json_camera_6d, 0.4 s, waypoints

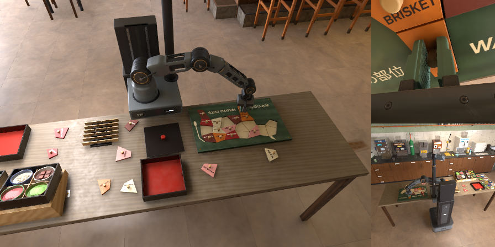R 359 -91 1535, -1 64 77, -100 -4 2, 13. Base. Camera 1148, 0 -64 -77
{"arm": {"position": [0.359, -0.091, 1.535], "rotation": [-0.044, 0.769, -0.638, -0.999, -0.037, 0.024], "gripper": 0.013}, "base": [0.000, 0.000, 0.000]}

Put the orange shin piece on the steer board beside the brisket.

{"arm": {"position": [0.359, -0.091, 1.535], "rotation": [-0.044, 0.769, -0.638, -0.999, -0.037, 0.025], "gripper": 0.028}, "base": [0.000, 0.000, 0.000]}
